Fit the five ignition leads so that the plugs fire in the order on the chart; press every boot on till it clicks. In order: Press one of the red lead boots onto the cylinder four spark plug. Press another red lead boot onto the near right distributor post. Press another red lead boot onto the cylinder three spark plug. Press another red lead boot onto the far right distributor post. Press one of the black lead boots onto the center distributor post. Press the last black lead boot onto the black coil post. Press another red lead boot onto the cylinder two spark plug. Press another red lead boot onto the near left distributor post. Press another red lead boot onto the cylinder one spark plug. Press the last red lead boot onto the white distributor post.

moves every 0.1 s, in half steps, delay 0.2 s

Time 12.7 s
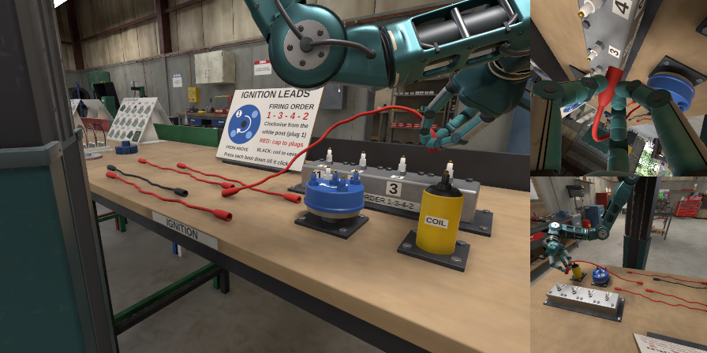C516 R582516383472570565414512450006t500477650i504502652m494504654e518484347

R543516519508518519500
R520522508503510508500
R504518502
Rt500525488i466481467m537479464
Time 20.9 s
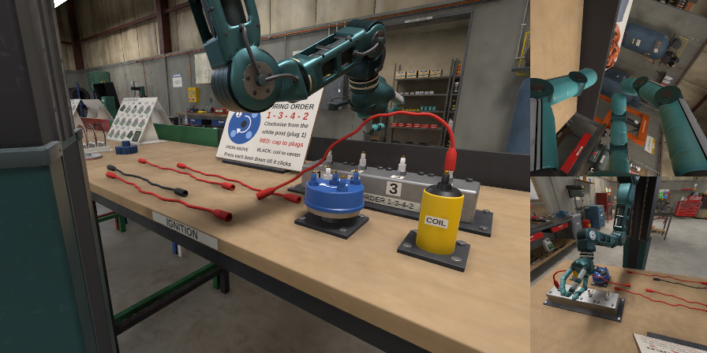C516 R573508436561532573530406517024t500463652i510506653m489506652e490495365

R409514510462436456500
R407516506463436457500
R405522503463436460500
R403526501464434462500
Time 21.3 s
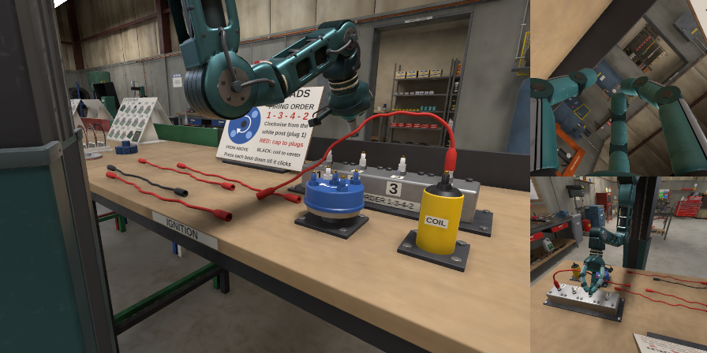C516 R556510439539537585492410543024t500463652i510506653m489506652e483496362

R403530497463432465500
R405534493463432465500
R406536487463430467500
R408536483463430467500
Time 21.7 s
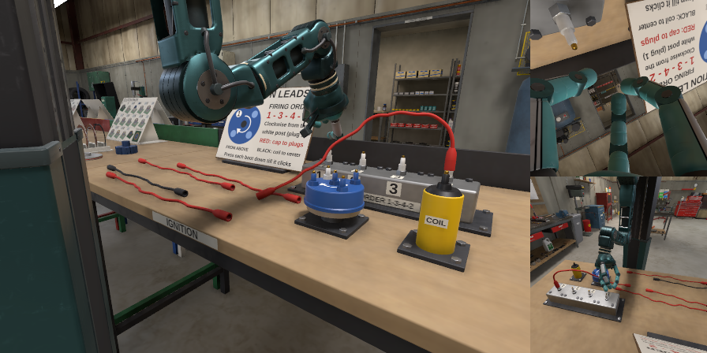C516 R535516439510553584448431550024t500463652i510506653m489506652e475497358

R414538477464430469500
R417540472466430468500
R426540466466430468500
R430540463466428468500
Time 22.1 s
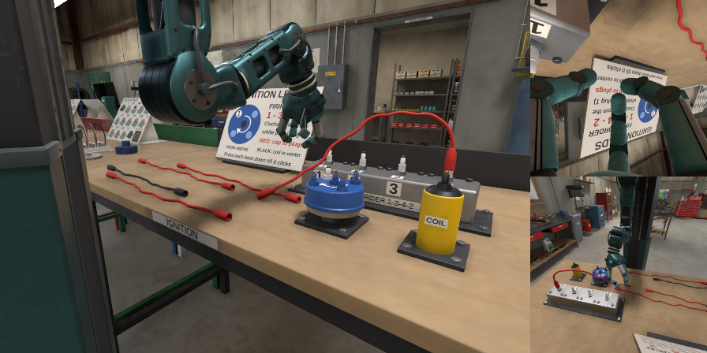C516 R516524434487574566414458529024t500463652i510506653m489506652e470498353

R440538459467428470500
R446540457467430470500
R460540460471436472500
R469540466476444476500
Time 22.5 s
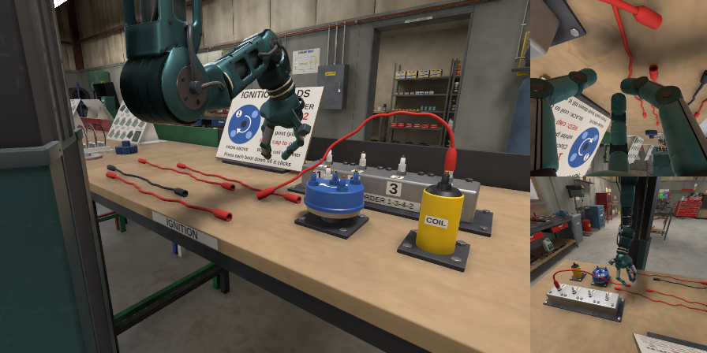C516 R501534424480592533403484484024t500463652i510506653m489506652e467497346

R482526478485466486500
R494510492494488495500
hold
hold
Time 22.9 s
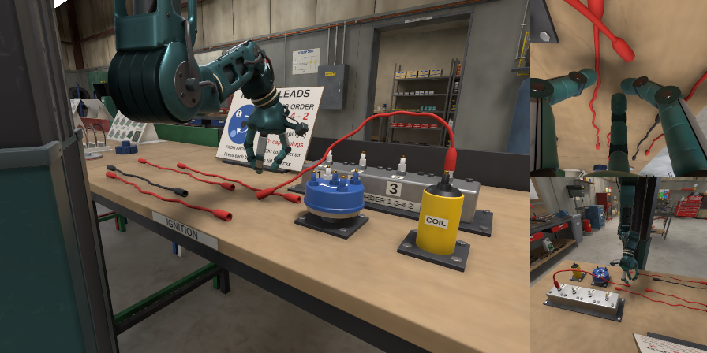C516 R497539419485597517409492460024t500463652i510506653m489506652e467497342

R498512497499496498500
R495522493497490495500
R495518493
hold
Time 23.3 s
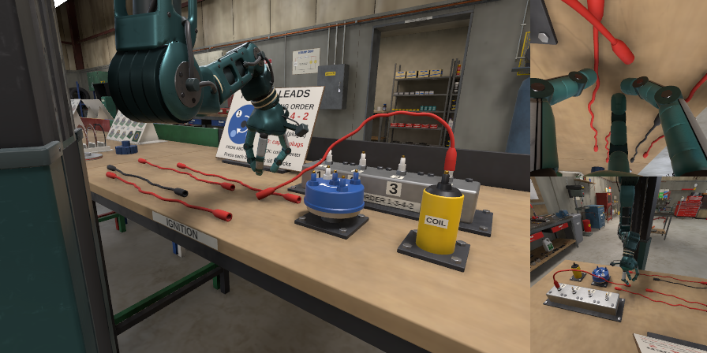C516 R497541419485598515409493458024t500463652i510506653m489506652e467497342

hold
hold
Rt500513502i508505499
R500500500t500512503
Rt500513502i508505499
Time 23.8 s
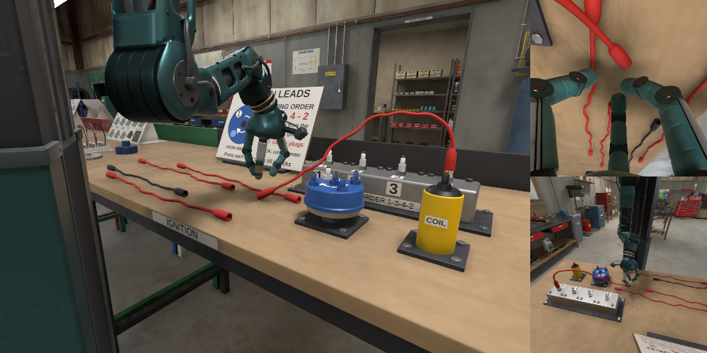C516 R496542418486598514410494456023t500465653i511506652m489506652e467496341

Rt500516498i510506500
Ri512507501
Rt500509498i512507501
Ri509505500
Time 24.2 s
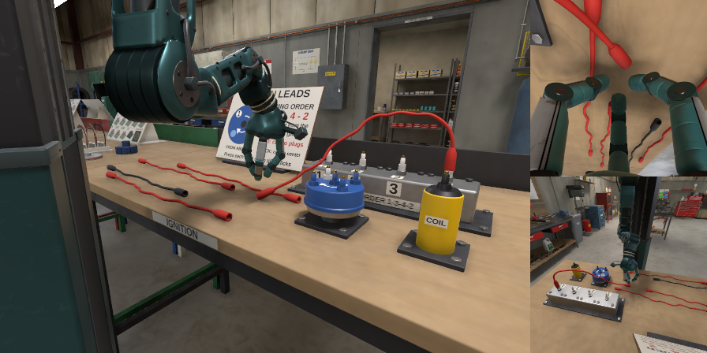C516 R496542418486598514410494456019t500482654i521512652m489506652e466496341

Ri505503500
hold
hold
R508516502500496510500
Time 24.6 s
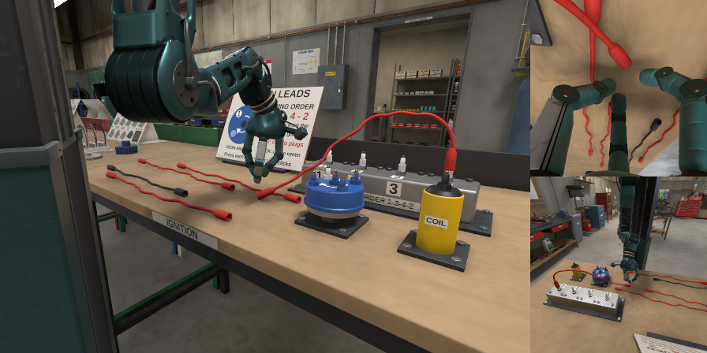C516 R496542418486598514410494456023t500488652i531518652m489506652e466496341

R516530506501492519500
R521536505502494520500
R517536503502496513500
R512532499
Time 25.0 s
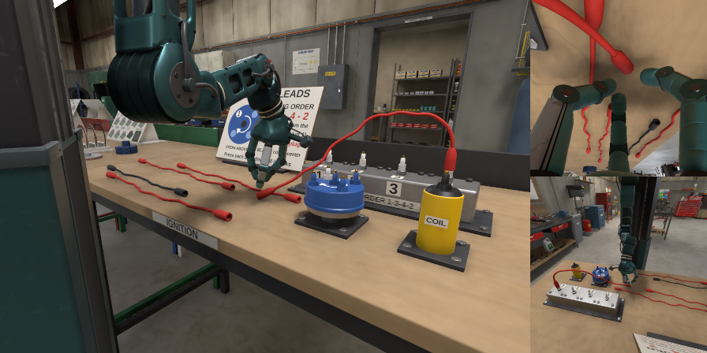C516 R498547419476596514413485453024t500488652i531518652m489506652e466497345

R506526498
R503518498500500500500
R502512499
R503506501
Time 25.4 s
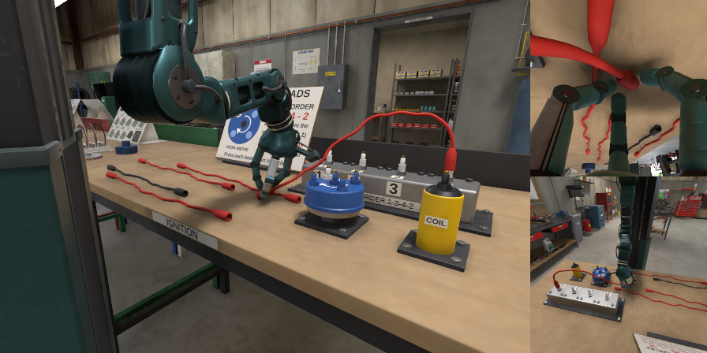C516 R500552419473595514414483452024t500488652i531518652m489506652e466497346

hold
hold
hold
Rt500502500i498499500m502499500
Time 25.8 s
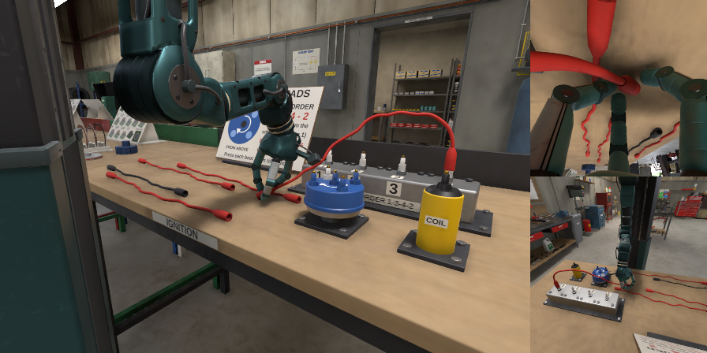C516 R500554419473595514414483452024t500488652i531518652m489506652e466497346

Rt500505500i496498500m504498500
hold
Rt500505500i496498500m504497500
Rt500504500i496498500m505497500
Ri496498501
Ri496498500m504498499
